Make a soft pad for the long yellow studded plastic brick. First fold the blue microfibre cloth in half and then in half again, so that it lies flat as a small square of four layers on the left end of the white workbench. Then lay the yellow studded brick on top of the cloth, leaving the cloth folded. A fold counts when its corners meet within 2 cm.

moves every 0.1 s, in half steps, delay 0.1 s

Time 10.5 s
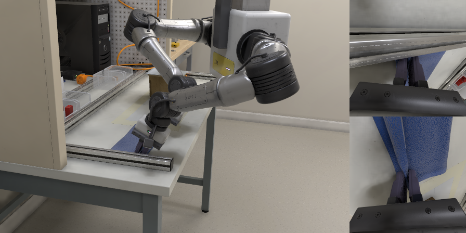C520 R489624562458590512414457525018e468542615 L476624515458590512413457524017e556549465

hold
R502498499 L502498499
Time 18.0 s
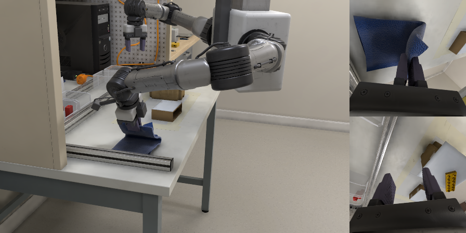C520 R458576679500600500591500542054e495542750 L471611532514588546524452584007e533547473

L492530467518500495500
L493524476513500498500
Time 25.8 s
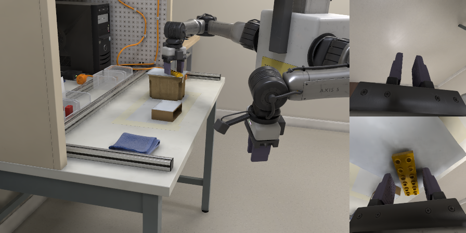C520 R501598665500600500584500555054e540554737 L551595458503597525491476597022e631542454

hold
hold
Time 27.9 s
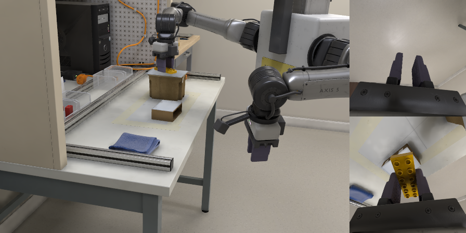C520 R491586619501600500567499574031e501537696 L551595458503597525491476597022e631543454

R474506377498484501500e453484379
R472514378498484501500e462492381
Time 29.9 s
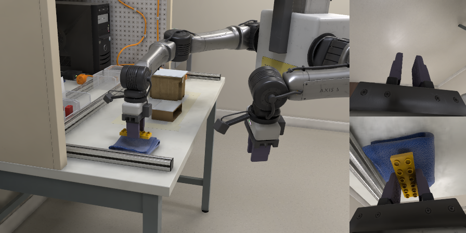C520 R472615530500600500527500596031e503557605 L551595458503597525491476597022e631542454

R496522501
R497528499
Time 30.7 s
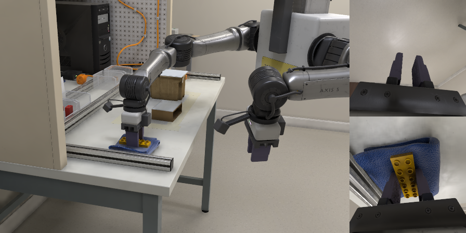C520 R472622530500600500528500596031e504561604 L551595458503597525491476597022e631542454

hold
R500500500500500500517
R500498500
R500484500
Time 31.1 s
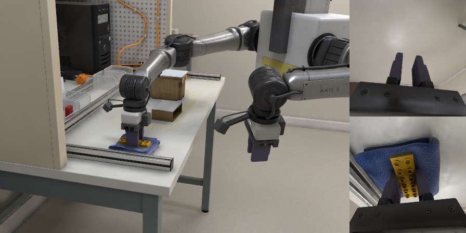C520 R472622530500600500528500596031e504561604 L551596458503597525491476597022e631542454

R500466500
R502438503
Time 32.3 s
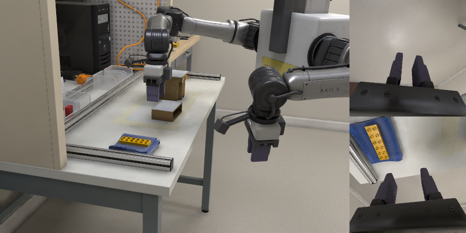C520 R487590547500600500527500596048e494538628 L551596458503597525491476597022e631542454

hold
hold
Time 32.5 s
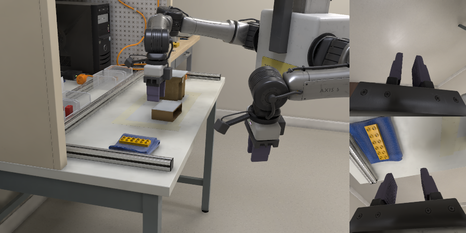C520 R487590547500600500527500596048e494538628 L551595458503597525491476597022e631542454

hold
hold
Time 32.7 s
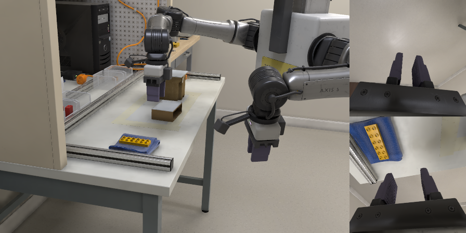C520 R487590547500600500527500596048e494538628 L551595458503597525491476597022e631542454

hold
hold
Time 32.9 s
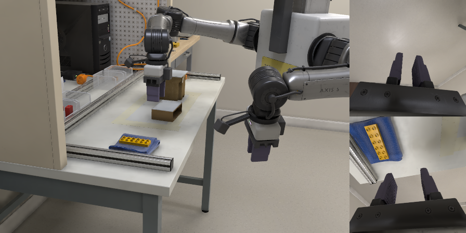C520 R487590547500600500527500596048e494538628 L551595458503597525491476597022e631542454

hold
hold
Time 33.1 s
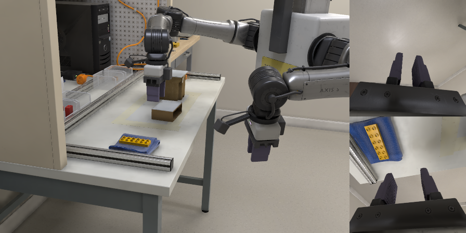C520 R487590547500600500527500596048e494538628 L551595458503597525491476597022e631542454

done
